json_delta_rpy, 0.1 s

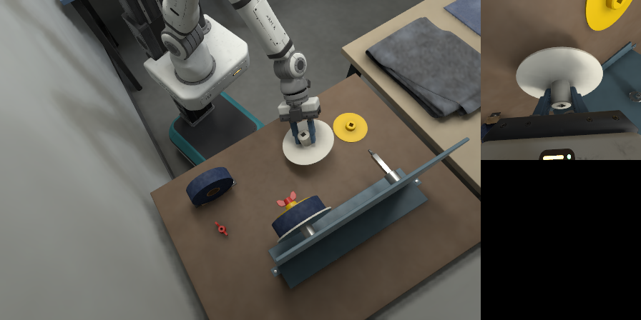R 594 17 910, 59 -31 -75, 75 56 36, 36. Camera 804 -323 1729, -34 18 -92, 69 71 -12

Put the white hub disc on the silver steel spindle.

{"arm": {"position": {"x": 4.5, "y": 3.3, "z": 2.8}, "rotation": {"roll": 1.9, "pitch": -2.4, "yaw": -2.7}, "grip": 0.00}}
